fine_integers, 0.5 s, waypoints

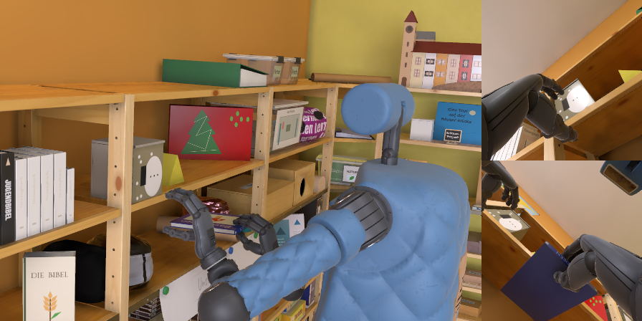R 412 -48 139, 95 -1 30, -29 16 94, 9, tips 17 34 122, 25 60 125, 6 59 124, -13 57 122. L 467 213 227, 98 0 20, 20 0 -98, 78, tips 17 1 124, 28 -94 125, 6 -94 124, -17 -93 121. Camera -234 1415 594, 40 -90 -17, -91 -41 6
41174,-4758,13859,8938,10319,11988,864,1738,3432,12207,2469,6030,12483,560,5861,12406,-1342,5677,12204,46674,21303,22676,-10585,10547,-13030,7801,1679,86,12385,2784,-9352,12468,560,-9378,12443,-1676,-9349,12143

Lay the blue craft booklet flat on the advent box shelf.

32610,-9084,19507,7271,8738,12726,0,2029,6034,11079,2320,4184,11723,560,5060,12008,-1341,5250,12051,46663,21302,22682,-10593,10544,-13025,7789,1686,127,12357,2803,-9344,12472,560,-9373,12448,-1642,-9370,12142
